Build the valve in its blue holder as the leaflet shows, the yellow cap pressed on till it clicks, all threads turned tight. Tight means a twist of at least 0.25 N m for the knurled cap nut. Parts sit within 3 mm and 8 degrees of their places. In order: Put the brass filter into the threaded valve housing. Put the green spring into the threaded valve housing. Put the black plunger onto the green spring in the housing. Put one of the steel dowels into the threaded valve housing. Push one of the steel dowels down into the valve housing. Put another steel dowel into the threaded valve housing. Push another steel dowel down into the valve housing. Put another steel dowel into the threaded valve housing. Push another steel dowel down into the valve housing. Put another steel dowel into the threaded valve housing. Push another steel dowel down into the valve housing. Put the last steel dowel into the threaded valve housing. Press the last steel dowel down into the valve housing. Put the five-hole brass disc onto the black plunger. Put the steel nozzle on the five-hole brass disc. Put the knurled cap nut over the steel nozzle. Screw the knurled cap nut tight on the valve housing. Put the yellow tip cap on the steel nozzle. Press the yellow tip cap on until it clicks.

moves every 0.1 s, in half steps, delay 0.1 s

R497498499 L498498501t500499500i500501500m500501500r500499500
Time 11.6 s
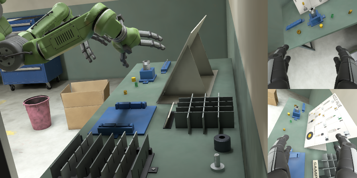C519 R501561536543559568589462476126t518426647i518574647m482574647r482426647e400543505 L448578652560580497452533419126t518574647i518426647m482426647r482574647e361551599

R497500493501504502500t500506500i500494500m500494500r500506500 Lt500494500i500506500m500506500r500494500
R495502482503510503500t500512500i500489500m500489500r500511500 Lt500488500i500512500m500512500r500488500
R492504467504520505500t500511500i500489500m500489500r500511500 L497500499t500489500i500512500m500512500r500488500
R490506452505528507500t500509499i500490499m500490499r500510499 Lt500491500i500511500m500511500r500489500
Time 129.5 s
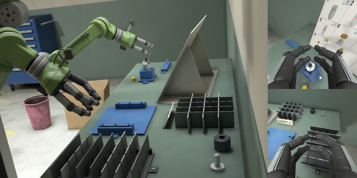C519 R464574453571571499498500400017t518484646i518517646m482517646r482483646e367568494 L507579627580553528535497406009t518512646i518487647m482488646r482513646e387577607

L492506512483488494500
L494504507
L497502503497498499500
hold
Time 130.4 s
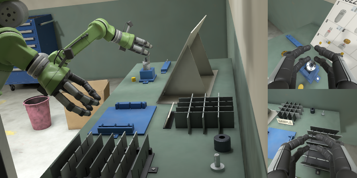C519 R464574453571571499498500400017t518484646i518517646m482517646r482483646e367568494 L506580630580553528542484411009t518512646i518487647m482488646r482513646e386578607

L496504501
L496506501
L496508501
L498510501
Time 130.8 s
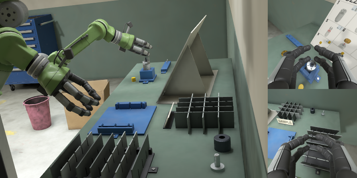C519 R464574453571571499498500400017t518484646i518517646m482517646r482483646e367568494 L506581630580553528542484411009t518512646i518487647m482488646r482513646e385578607

hold
L499508503
hold
hold
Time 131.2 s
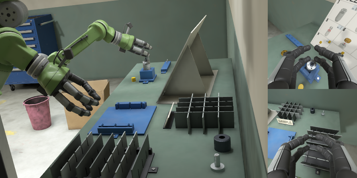C519 R464574453571571499498500400017t518484646i518517646m482517646r482483646e367568494 L506582630580553528542484411009t518512646i518487647m482488646r482513646e385579607

Lr500500501
hold
L498508501r500499501
L498514501
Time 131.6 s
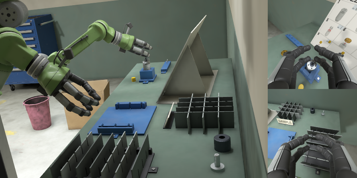C519 R464574453571571499498500400017t518484646i518517646m482517646r482483646e367568494 L506582630580553528542484411009t518512646i518487647m482488646r482513647e385579607

L499518503
L499520503
L499522503
L499522503
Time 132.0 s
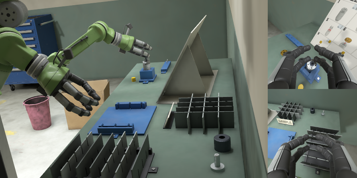C519 R464574452571571499498500400017t518484646i518517646m482517646r482483646e367568494 L506583630581552528542483411009t518512646i518487647m482488646r482512647e384579607

L499524503
L499524503
L499524503
L499524503
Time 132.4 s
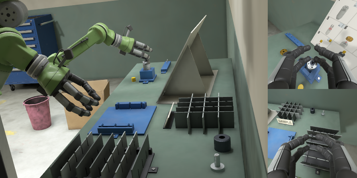C519 R464574453571571499498500400017t518484646i518517646m482517646r482483646e367568494 L506585630581552528542483411009t518512646i518487647m482488646r482512647e384580607

hold
L500524504
hold
hold
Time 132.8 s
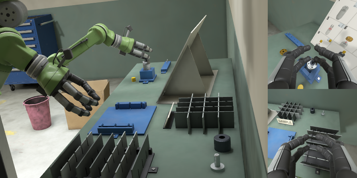C519 R463574452571571499498500400017t518484646i518517646m482517646r482483646e367568494 L506585630581552528542483411009t518512646i518487647m482488646r482512647e384580607

L499504503
L501484508
L514464527503502503500
L526456550507504502500
L534482571509504501500r500500499
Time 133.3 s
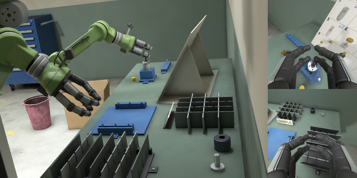C519 R464574453571571499498500400017t518484646i518517646m482517646r482483646e367568494 L507582632580553528541485410009t518512646i518487647m482488646r482512647e386578608

L540516583510504503500
L544534586508506503500
L544538586507506502500r500501500
L544538586509504501500
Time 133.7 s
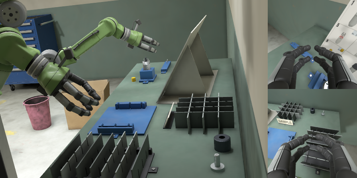C519 R464573453571571499498500400017t518484646i518517646m482517646r482483646e367568494 L517583649580554528538491408009t518512646i518487647m482488646r482512646e396576613

L543538584509504501500
L539536579507504502500
L534536573507504502500
L525534553
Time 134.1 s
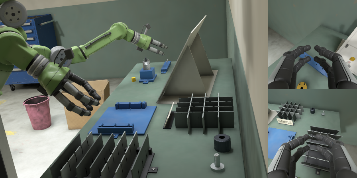C519 R464574453571571499498500400017t518484646i518517646m482517646r482483646e366568494 L527591667580553528535497406009t518512646i518487647m482488646r482512646e406574621

L513530529503502501500
L504516511
L499504503502500499500
hold
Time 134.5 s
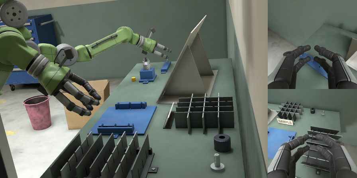C519 R464573453571571499498500400017t518484646i518517646m482517646r482483646e366568494 L531598675580554528533500406009t518512646i518487647m482488646r482512646e411573626

hold
hold
hold
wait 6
L501504497
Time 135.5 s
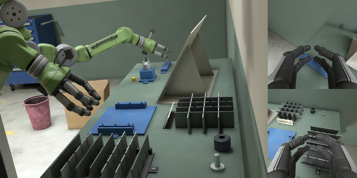C519 R464573453571571499498500400017t518484646i518517646m482517646r482483646e366568494 L531598675580553528533500406009t518512646i518487647m482488646r482512646e411574625

L501512497
L499516498499500498500
L499516498
L497514499
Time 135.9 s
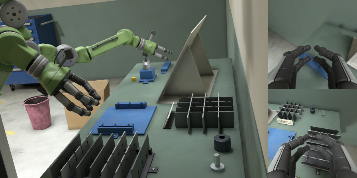C519 R464574453571571499498500400017t518484646i518517646m482517646r482483646e366568494 L531601675580553528533500406009t518512646i518487647m482488646r482512646e411574625

L497510499
L497506499
L498504501
hold
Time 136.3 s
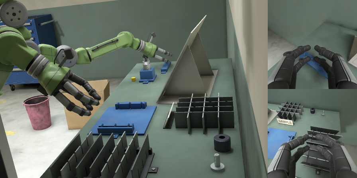C519 R464573453571571499498500400017t518484646i518517646m482517646r482483646e366568494 L531603675580553528533500406009t518512646i518487647m482488646r482512646e411575625

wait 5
L497498499
hold
hold
L497498499
hold
hold
L497498499t500495500i500505500m500505500r500496500
hold
Lt500495500i500505500m500505500r500495500
Lt500495500i500505500m500505500r500495500
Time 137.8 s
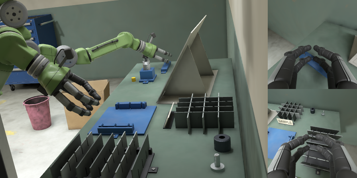C519 R464574453571571499498500400017t518484646i518517646m482517646r482483646e366568494 L531604675580553528533500406002t518509647i518490647m482491647r482510647e411575625

L497490499t500499499i500502499m500502499r500499499
L497478499t500498499i500504498m500504498r500496498
L497466499500498500500
L496456500m500504498
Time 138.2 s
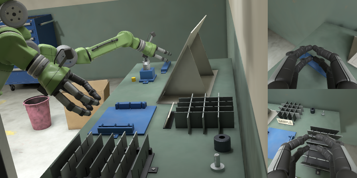C519 R464574453571571499498500400017t518484646i518517646m482517646r482483646e366568494 L531602674580553528533500406000t518507646i518493647m482492647r482509647e411575625

L478452504500496500500
L451450512500492500500
L430458503500492500500
L419470480500490500500
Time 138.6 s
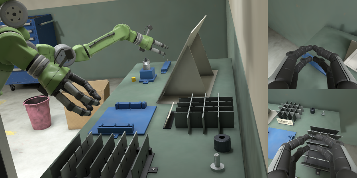C519 R464574453571571499498500400017t518484646i518517646m482517646r482483646e366568494 L526592676579553531537500407000t518506646i518493646m482493646r482509647e408574624

L428476451500490500500
L449476423500490500500
L469474407501490502500e465510460
L477474402501490502500e475506463
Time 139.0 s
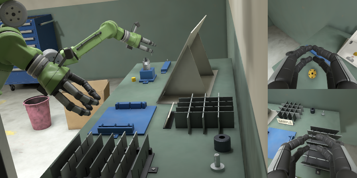C519 R464573453571571499498500400017t518484646i518517646m482517646r482483646e367568494 L511586666577553537543499410000t518506646i518493646m482493646r482509647e395577616

L479472401500490500500e479502467
L477472402500490500500
L478474403500490500500
L478478403498490501500
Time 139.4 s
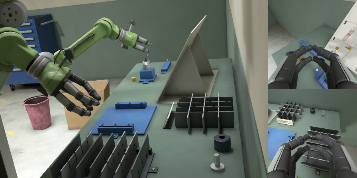C519 R464574453571571499498500400017t518484646i518517646m482517646r482483646e367568494 L506580645574553543550500413000t518506646i518493646m482493646r482509647e390578609

L481486417498492501500
L486500437500494500500
L492514462
L494522485
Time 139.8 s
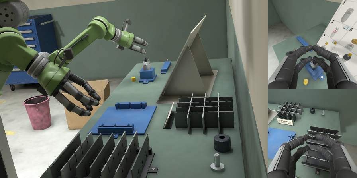C519 R464574453571571499498500400017t518484646i518517646m482517646r482483646e367568494 L502578628571553547555500417000t518506646i518493646m482493646r482509647e388577605

L497520497
hold
hold
hold
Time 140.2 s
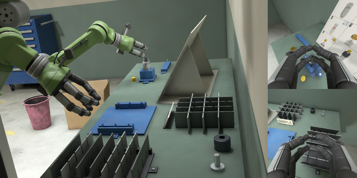C519 R464574453571571499498500400017t518484646i518517646m482517646r482483646e367568494 L501581626571553547556500417000t518506646i518493646m482493646r482509647e387578604

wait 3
L497500503
L496500506
hold
hold
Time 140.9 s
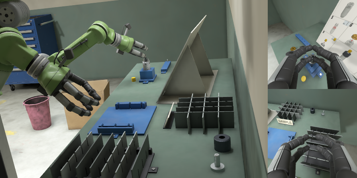C519 R464574453571571499498500400017t518484646i518517646m482517646r482483646e367568494 L501582626571553547556500417000t518506646i518493646m482493646r482509647e386578604

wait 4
L498500501
hold
L498502501
L498502501
L498502501
L498502501
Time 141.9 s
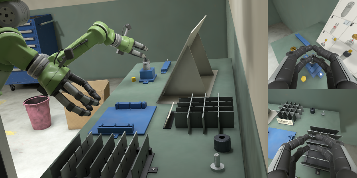C519 R464574453571571499498500400017t518484646i518517646m482517646r482483646e367568494 L501582626571553547556500417000t518506646i518493646m482493646r482509647e386578604

L498502501
L496502501
hold
L498500501
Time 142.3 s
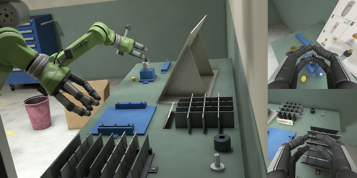C519 R464574453571571499498500400017t518484646i518517646m482517646r482483646e367568494 L501583626571553547556500417000t518506646i518493646m482493646r482509647e386579604

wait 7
Lt500499499i500502499m500503499r500497499
Lt500502499i500499499m500499499r500499499
Lt500505500i500496500m500496500r500502500
Lt500505500i500495500m500495500r500503500
Lt500504501m500496501r500504500
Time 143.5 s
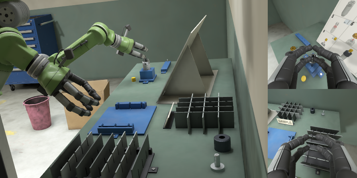C519 R464574453571571499498500400017t518484646i518517646m482517646r482483646e367568494 L501583626571553547556500417000t518509646i518492646m482491646r482509646e386579604

Lr500502500
hold
hold
L498490501e502486499
L498480501e504484500
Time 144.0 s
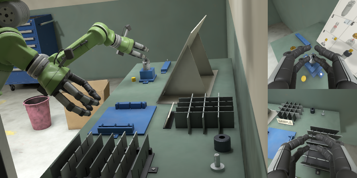C519 R464574453571571499498500400017t518484646i518517646m482517646r482483646e367568494 L501583626570553547556500417008t518513647i518488646m482487647r482512646e386579604

L498480501
L498484501
L498488501
L498494501
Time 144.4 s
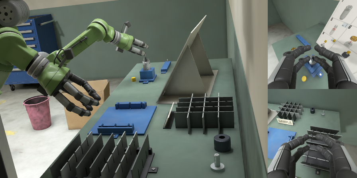C519 R464574453571571499498500400017t518484646i518517646m482517646r482483646e366568494 L501579626571553547556500417008t518513647i518488646m482487647r482512646e386576604

hold
hold
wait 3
L503500492508506505500
L509502484518512513500
